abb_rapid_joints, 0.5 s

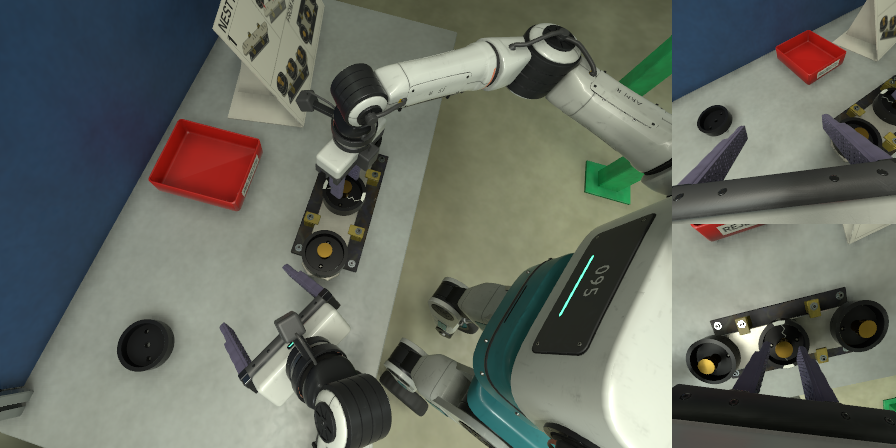R joints 91 7 -84 70 -91 96 -118, 516 -7 106, 0 -1 -100, 1 -100 1, 44. L joints 29 58 -15 140 -131 92 44, 473 273 163, 71 -7 -71, -9 -100 0, 122. Torso joints 360. Base. Camera 360 260 725, 17 -28 -94, -77 -63 5
T_ROB_R: MoveAbsJ [91.4,7.3,-84.4,69.7,-90.9,96.2,-118.0], vmax, fine, tool0;
T_ROB_R: g_MoveTo 43.9;
T_ROB_L: MoveAbsJ [29.2,58.3,-14.9,139.9,-131.1,92.0,44.2], vmax, fine, tool0;
T_ROB_L: g_MoveTo 122.0;
Set_torso [360.0];
Set_base [0.0,0.0,0.0];

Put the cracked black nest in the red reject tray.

T_ROB_R: MoveAbsJ [89.4,7.5,-85.5,70.0,-92.2,94.2,-117.9], vmax, fine, tool0;
Set_base [-0.1,-0.1,0.0];
